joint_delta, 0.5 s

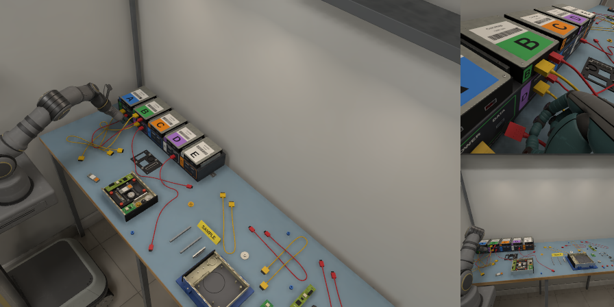R joints 6 57 42 81 99 -61 -20, 611 133 33, 44 28 -86, 15 -96 -24, 0, tips 15 29 91, 17 40 91, 6 37 54. Torso joints 564. Base. Camera -26 -1078 1203, 54 45 -72, 71 -70 10

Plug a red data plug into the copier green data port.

R551503534507541545456500t500505497i500495496m500500501 B500500500
